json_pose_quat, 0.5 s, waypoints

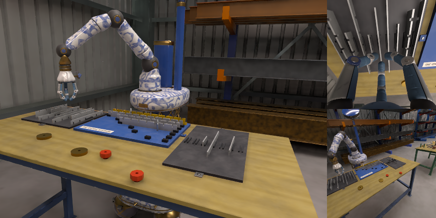R 455 -308 963, -1 1 -100, 58 81 0, 17, tips 0 -16 146, 14 8 147, -14 8 146. Base. Camera 1382 629 1207, -90 -36 -23, -38 93 3
{"arm": {"position": [0.455, -0.308, 0.963], "rotation": [0.007, -0.307, -0.952, -0.002], "gripper": 0.017, "thumb": [0.000, -0.016, 0.146], "index": [0.014, 0.008, 0.147], "middle": [-0.014, 0.008, 0.146]}, "base": [0.000, 0.000, 0.000]}

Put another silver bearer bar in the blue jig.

{"arm": {"position": [0.443, -0.434, 0.937], "rotation": [0.003, -0.012, -1.000, 0.002], "gripper": 0.016, "thumb": [0.000, -0.016, 0.147], "index": [0.014, 0.009, 0.147], "middle": [-0.014, 0.009, 0.146]}}
